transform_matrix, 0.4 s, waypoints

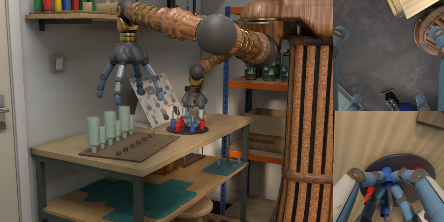R 454 -352 877, 12 -21 -97, 77 -60 22, 21, tips 0 -21 179, 20 0 179, 0 20 179, -21 -1 179. L 502 446 1136, 0 0 -100, 0 -100 0, 195, tips 0 110 179, 110 0 179, 0 -110 179, -110 0 179. Base. Camera -25 1847 1357, 27 -95 -18, -96 -27 0
right matrix: 0.627 0.770 0.118 0.454 0.774 -0.598 -0.210 -0.352 -0.091 0.223 -0.971 0.877; gripper: 0.021; thumb: 0.000 -0.021 0.179; index: 0.020 0.000 0.179; middle: 0.000 0.020 0.179; ring: -0.021 -0.001 0.179
left matrix: 1.000 0.000 -0.002 0.502 0.000 -1.000 0.000 0.446 -0.002 0.000 -1.000 1.136; gripper: 0.195; thumb: 0.000 0.110 0.179; index: 0.110 0.000 0.179; middle: 0.000 -0.110 0.179; ring: -0.110 0.000 0.179
base: 0.000 0.000 0.000

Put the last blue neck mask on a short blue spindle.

right matrix: 0.621 0.776 0.109 0.453 0.778 -0.592 -0.210 -0.352 -0.098 0.216 -0.971 0.895; gripper: 0.022; thumb: 0.000 -0.022 0.179; index: 0.021 0.000 0.179; middle: 0.000 0.022 0.179; ring: -0.022 -0.001 0.179
left matrix: 1.000 0.000 -0.002 0.503 0.000 -1.000 0.000 0.447 -0.002 0.000 -1.000 1.135
base: 0.001 0.000 0.000
